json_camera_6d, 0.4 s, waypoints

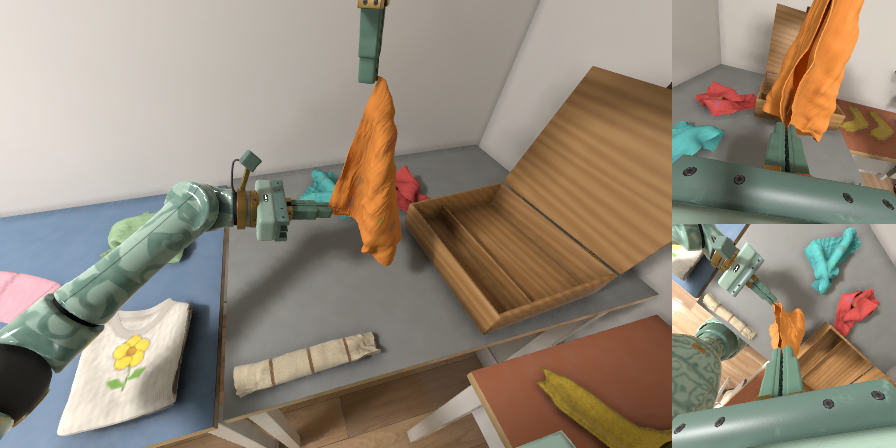R 40 -189 329, 0 70 72, 32 -68 66, 1. L -22 -26 492, 94 0 34, 24 69 -68, 2. Base. Head -14 46. Camera 503, 0 -70 -72
{"right": {"position": [0.040, -0.189, 0.329], "rotation": [-0.949, -0.228, 0.219, 0.316, -0.679, 0.663], "gripper": 0.001}, "left": {"position": [-0.022, -0.026, 0.492], "rotation": [0.231, -0.723, -0.651, 0.242, 0.691, -0.682], "gripper": 0.002}, "base": [0.000, 0.000, 0.000], "head": [-0.251, 0.798]}

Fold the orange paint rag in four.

{"right": {"position": [0.040, -0.189, 0.329], "rotation": [-0.949, -0.227, 0.218, 0.315, -0.679, 0.663], "gripper": 0.001}, "left": {"position": [-0.020, -0.026, 0.492], "rotation": [0.232, -0.723, -0.651, 0.243, 0.691, -0.681], "gripper": 0.000}, "base": [0.000, 0.000, 0.000], "head": [-0.248, 0.799]}
